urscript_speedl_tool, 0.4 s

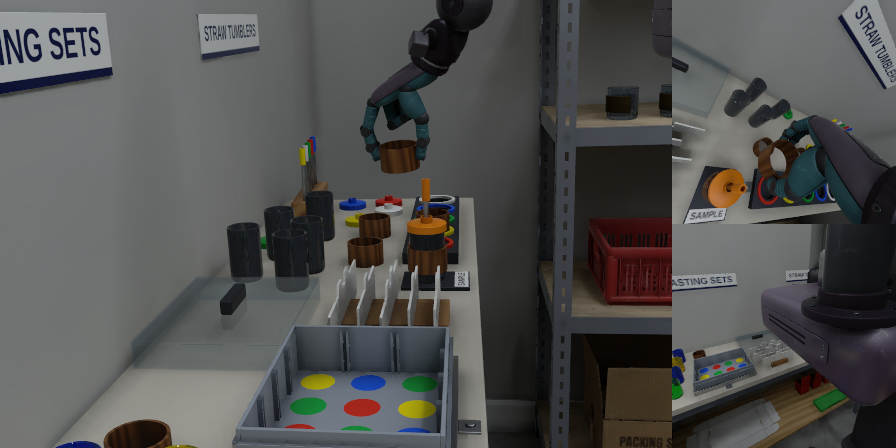R 84 191 1158, 7 99 9, -87 2 49, 52, tips 15 11 124, 23 79 125, 6 78 125, -10 43 56, -22 41 51. Base. Camera 385, -1 25 97, 100 5 0

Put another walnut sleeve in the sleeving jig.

speedl(in_tool([-0.144, 0.000, 0.181, 0.00, -0.03, 0.13]), a=5)
rq_move(155)
set_thumb([0.000, 0.000, 0.000])
set_index([0.000, 0.000, 0.000])
set_middle([0.000, 0.000, 0.000])
set_ring([0.000, 0.000, 0.000])
set_little([0.000, 0.000, 0.000])
set_base([0.000, 0.000, 0.000])
